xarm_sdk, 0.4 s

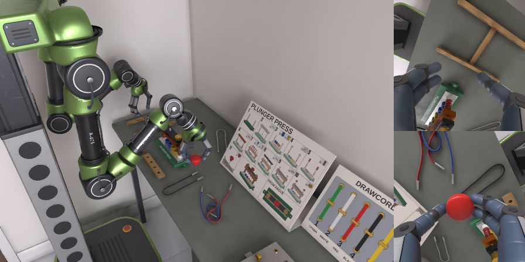R 390 -258 925, 0 -1 -100, -85 52 -1, 33, tips 0 -26 145, 12 24 146, -12 25 146. L 364 209 911, 0 0 -100, 91 41 0, 54, tips 0 36 145, 12 -36 146, -12 -36 146. Base. Camera -43 -1072 1679, 39 72 -57, 87 -50 -4
right.set_servo_cartesian([390.3, -257.6, 924.7, -179.4, -0.5, -121.4])
right.set_gripper_position(224)
right.move_thumb(0.0, -25.9, 144.9)
right.move_index(11.5, 24.2, 146.3)
right.move_middle(-11.5, 24.6, 146.3)
left.set_servo_cartesian([363.9, 208.7, 911.0, 179.9, -0.1, 114.0])
left.set_gripper_position(367)
left.move_thumb(0.0, 35.8, 144.9)
left.move_index(11.5, -35.7, 146.4)
left.move_middle(-11.5, -35.8, 146.3)
base.move(0.0, 0.0, 0.0)

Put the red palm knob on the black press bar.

right.set_servo_cartesian([398.0, -141.6, 962.3, -180.1, -0.1, -106.5])
right.set_gripper_position(122)
right.move_thumb(0.0, -12.8, 140.9)
right.move_index(11.5, 12.1, 142.4)
right.move_middle(-11.5, 15.6, 143.3)
left.set_servo_cartesian([364.0, 208.6, 910.9, 179.9, -0.1, 114.0])
left.set_gripper_position(366)
left.move_thumb(0.0, 35.9, 144.9)
left.move_index(11.5, -35.7, 146.5)
left.move_middle(-11.5, -36.1, 146.2)
base.move(0.0, 0.1, 0.0)
